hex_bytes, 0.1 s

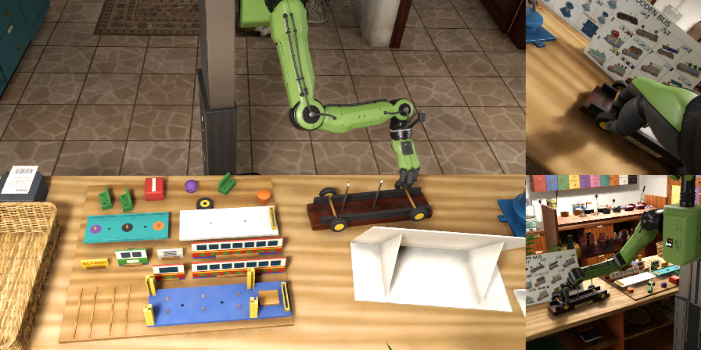R 492 1096 1068, 4 100 -4, 20 -4 -98, 11, tips 14 35 125, 20 60 125, 4 60 126, -12 55 122. Base. Camera 1172, 3 72 70, 100 -4 0

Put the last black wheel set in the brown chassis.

7FF802813800800800FFF800800800800800800800800800800800800800800800
